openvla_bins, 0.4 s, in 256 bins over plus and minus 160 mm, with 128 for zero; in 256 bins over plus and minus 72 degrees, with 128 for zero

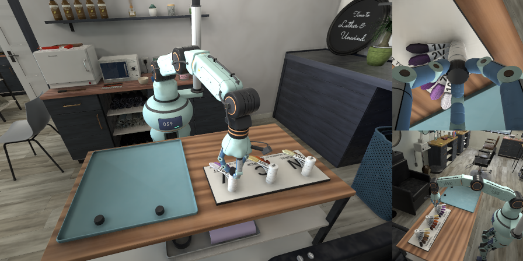R 130 137 636, 3 85 53, -82 32 -47, 23, tips 0 -19 147, 17 9 146, -17 10 147. Base. Camera 567, -3 -85 -53

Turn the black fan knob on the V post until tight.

128 128 128 129 152 143 15 128 128 128 128 128 128 128 128 128 128 128 128
